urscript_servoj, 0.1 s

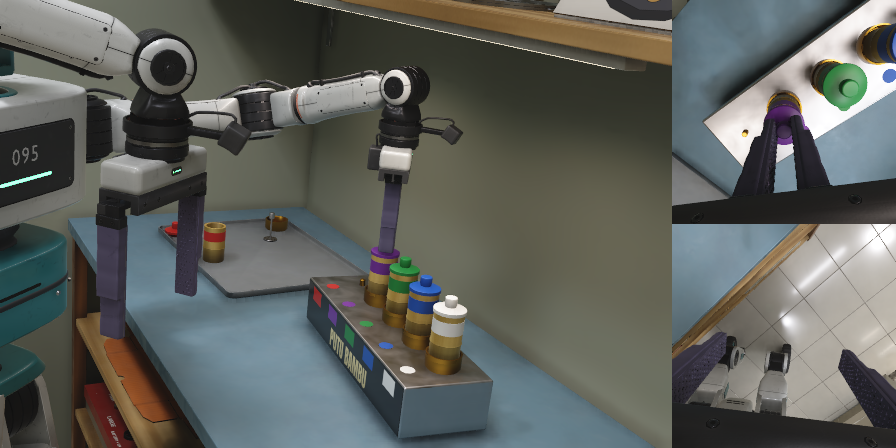R joints 149 19 -135 98 -36 74 -133, 424 -121 260, 0 0 -100, 0 -100 0, 128. L joints 94 60 -75 74 87 -108 30, 504 446 192, 0 0 -100, 26 -97 0, 17. Torso joints 376. Base. Camera 911 -870 637, -34 89 -29, 92 38 9
servoj([2.5953, 0.3295, -2.3576, 1.7066, -0.6263, 1.2864, -2.3155]) # right
rq_move(0) # right
servoj([1.6460, 1.0395, -1.3156, 1.2977, 1.5200, -1.8890, 0.5199]) # left
rq_move(222) # left
set_torso([0.376])
set_base([0.000, 0.000, 0.0000])

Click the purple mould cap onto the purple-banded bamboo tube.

servoj([1.6451, 1.0393, -1.3154, 1.2965, 1.5218, -1.8923, 0.5192]) # left
rq_move(198) # left
set_base([0.000, 0.000, 0.0003])
